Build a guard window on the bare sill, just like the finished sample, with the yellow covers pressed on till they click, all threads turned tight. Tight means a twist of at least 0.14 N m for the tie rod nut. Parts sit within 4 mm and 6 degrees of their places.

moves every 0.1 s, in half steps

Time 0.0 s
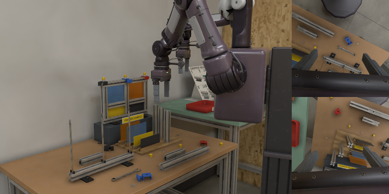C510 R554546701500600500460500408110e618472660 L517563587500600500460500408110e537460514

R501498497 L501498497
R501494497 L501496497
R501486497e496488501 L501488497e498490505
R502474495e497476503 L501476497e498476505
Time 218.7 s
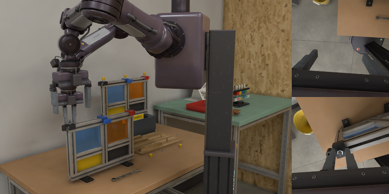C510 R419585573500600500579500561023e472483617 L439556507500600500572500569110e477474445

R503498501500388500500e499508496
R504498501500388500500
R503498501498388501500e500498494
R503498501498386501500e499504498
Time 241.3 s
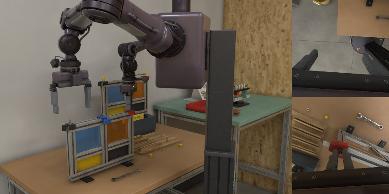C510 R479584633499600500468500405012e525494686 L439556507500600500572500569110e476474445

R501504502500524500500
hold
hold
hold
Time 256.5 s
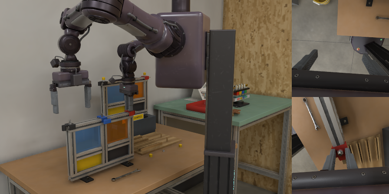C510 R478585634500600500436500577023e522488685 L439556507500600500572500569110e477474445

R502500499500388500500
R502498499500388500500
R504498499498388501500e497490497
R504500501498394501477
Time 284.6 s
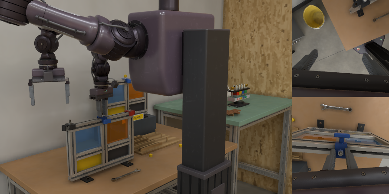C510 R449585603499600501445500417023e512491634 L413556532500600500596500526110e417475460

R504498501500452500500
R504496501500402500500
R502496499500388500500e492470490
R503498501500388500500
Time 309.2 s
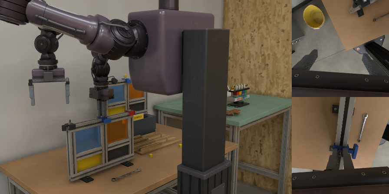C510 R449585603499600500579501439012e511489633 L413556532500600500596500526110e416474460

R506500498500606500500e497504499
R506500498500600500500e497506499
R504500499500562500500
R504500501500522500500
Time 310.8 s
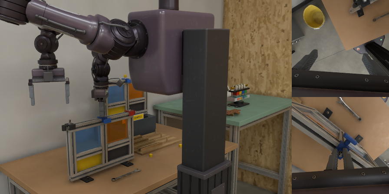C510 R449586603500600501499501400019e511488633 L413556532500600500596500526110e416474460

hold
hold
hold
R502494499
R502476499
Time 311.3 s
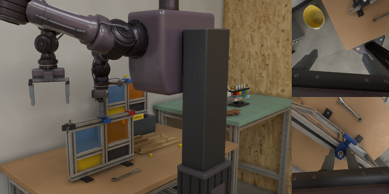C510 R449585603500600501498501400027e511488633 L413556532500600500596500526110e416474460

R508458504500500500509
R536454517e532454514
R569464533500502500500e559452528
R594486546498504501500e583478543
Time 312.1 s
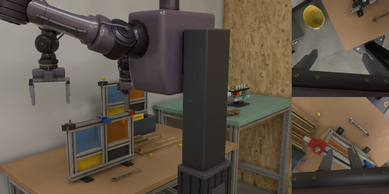C510 R479580620499600500494500400036e542480647 L413556532500600500597500526110e416474460

R605526552499504498500e606528518
R605532552501506497500e605530510
R603540553502506499500e604526500
R601542552500504500500e607534490
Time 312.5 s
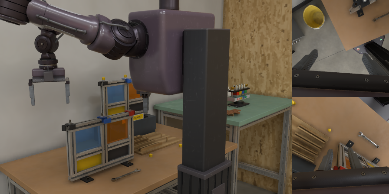C510 R502587632499600501490500400036e567486649 L413556532500600500596500526110e416474460

R601540552500504500500e612546480
R601542552500504500500e608546471
R601542552500504500500e596542465
R602542549502504499500
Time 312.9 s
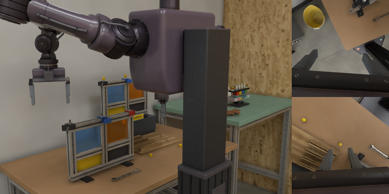C510 R524597644499600500487499401036e592496642 L413556532500600500596500526110e416474460

R600542550502504499500
R598542551502504499500
R601542552500504500500
R599540552500504500500
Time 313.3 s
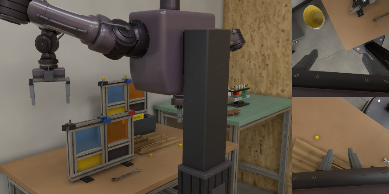C510 R547607655499600500484500401036e607500632 L413556532500600500596500526110e416474460

R601540552502504499500
R600540550502504499500
R600540550502504499500
R598540551500504500500
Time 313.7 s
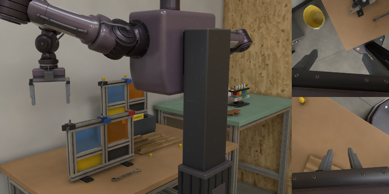C510 R569616667500600500481500402036e612500627 L413556532500600500596500526110e416474460

R598540551500504500500
R598540551502504499500
R600540550502506499500
R598540551
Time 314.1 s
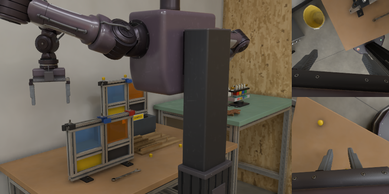C510 R591626679500600500477499403036e608501631 L413556532500600500596500526110e416474460

R595540547502504499500e458530532
R580546540e457544528
R559554528e455558522
R531548515502502499500
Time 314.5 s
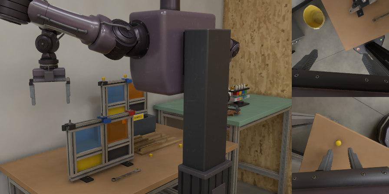C510 R608637689500600500476499403036e599511637 L413556533500600499596500526110e416474460

R511538502
R500520500
hold
R499498498
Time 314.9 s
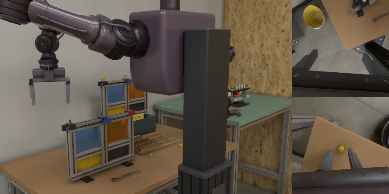C510 R610643689500600500475500403036e595516638 L413556532500600500596500526110e416474460

hold
hold
hold
R499498496
R496498495
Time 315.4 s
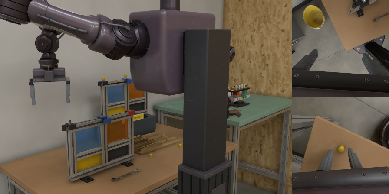C510 R610643689500600500475500403036e595516638 L413556533500600499596500526110e416474460

hold
hold
hold
R497514499
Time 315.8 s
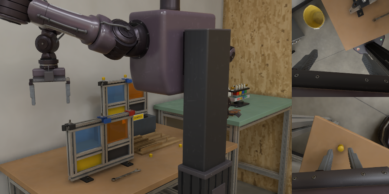C510 R609643689500600500475500403036e595516638 L413556532500600499596500526110e416474460

R496532499
R496534499
R497526499
R499514498
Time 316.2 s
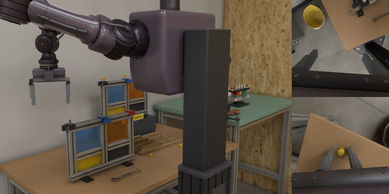C510 R608651689500600500475500403036e591524637 L413556533500600499596500526110e416474460

hold
hold
R501496497500500500464
hold
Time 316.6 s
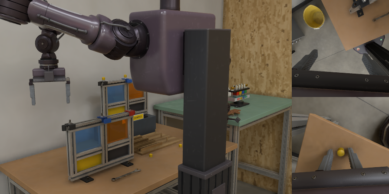C510 R608651689500600500475500403036e591524637 L413556532500600500596500526110e416474460

hold
hold
hold
hold
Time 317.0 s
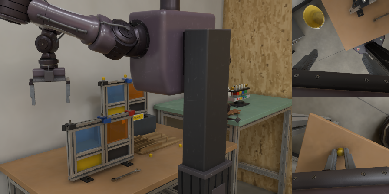C510 R608651689500600500475500403017e591524637 L413556532500600499596500526110e416474460

hold
hold
R499478496
R494456494
R471440483
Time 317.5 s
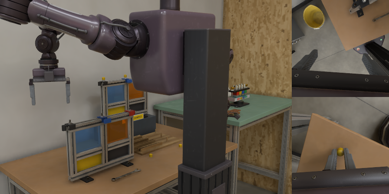C510 R607645689500600500475500403017e594519638 L413556533500600499596500526110e416474460

R439434466
R417438455
R406446450
R399450448
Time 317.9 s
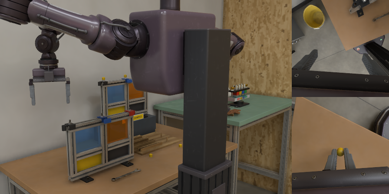C510 R589632679500600501475501403017e604504634 L413556532500600499596500526110e416474460

R399452448
R401452448
R401450448
R400450450
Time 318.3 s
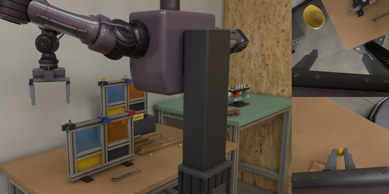C510 R569622669500600501475501403017e608501631 L413556532500600499596500526110e416474460

R402452449
R401452448
R401452448
R402452449
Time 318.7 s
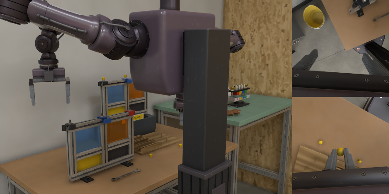C510 R544610656500600501475501403017e605501633 L413556532500600499596500526110e416474460

R402452449e452504538
R403452447
R402450449
R403452447
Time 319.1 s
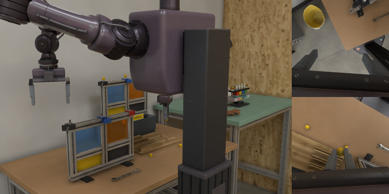C510 R525601647500600501475501403017e593503641 L413556532500600499596500526110e416474460

R404450449
R402452449498500501500e404490535
R401452448e388466532
R401452448e381444522 Le499496504
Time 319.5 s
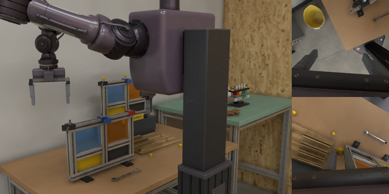C510 R503590635500600500475500403017e572499649 L413556532500600499596500526110e416474460

R403454447e374430508
R401462448e375430495
R399474446e380458484
R396480445e381472474
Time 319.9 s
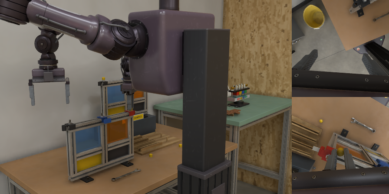C510 R478581622500600500475500403017e545486648 L413556532500600500596500526110e416474460

R396482445e383474462
R399484448e391484455
R404486451
R417488457
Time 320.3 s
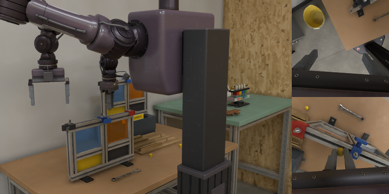C510 R455578611500600500475500403017e521483639 L412556532500600500596500526110e416474460

R435492465501498502500
R455498475
R473504484
R489504491
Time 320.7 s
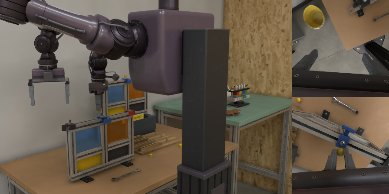C510 R445578606500600500476500403017e511484632 L413556532500600500596500526110e416474460

hold
hold
hold
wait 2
R505500502
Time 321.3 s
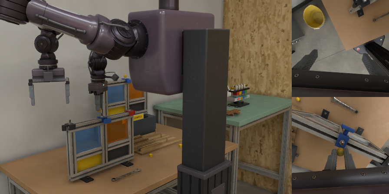C510 R445578605500600500476500403017e511484632 L413556532500600500596500526110e416474460

hold
hold
R504498501
hold
R504498499
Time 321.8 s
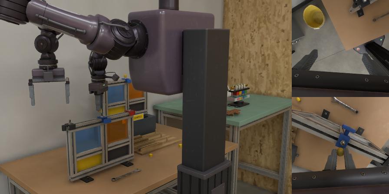C510 R446579606500600500476500403017e511484632 L413556532500600500596500526110e416474460

R511498494
R515500488
R515502488
R514504491
